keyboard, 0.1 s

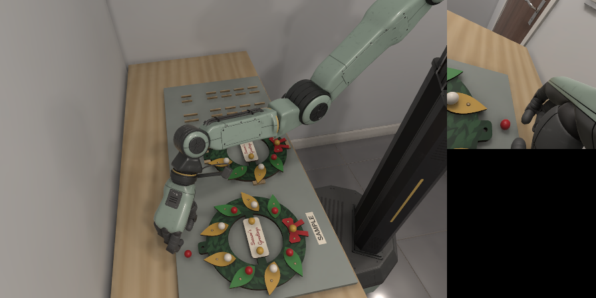R -126 714 370, -1 100 -2, -40 -2 -91, 14, tips 23 33 129, 23 80 131, 8 53 89, -13 48 79. Base. Camera 1636, -2 72 69, 100 3 0

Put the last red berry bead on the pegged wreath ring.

> a1 f3 s4 q1
